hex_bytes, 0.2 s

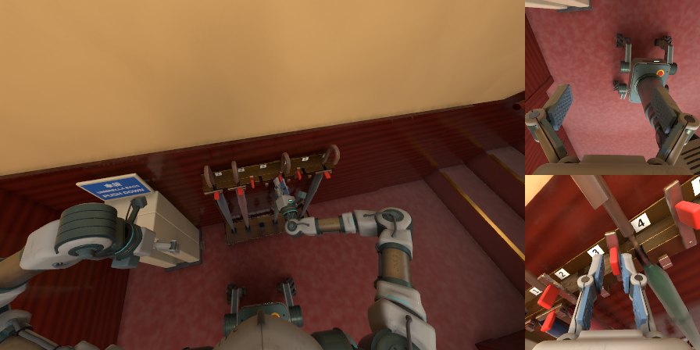R 79 688 418, -22 1 98, 82 54 18, 22. L -280 504 87, 1 100 1, 100 -1 10, 96. Base. Head -6 56. Camera 1447, 0 83 55, 100 0 0

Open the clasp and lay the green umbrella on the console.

7D67987FC7F57FE629C5C7A363F7A6800800800000800800800800800
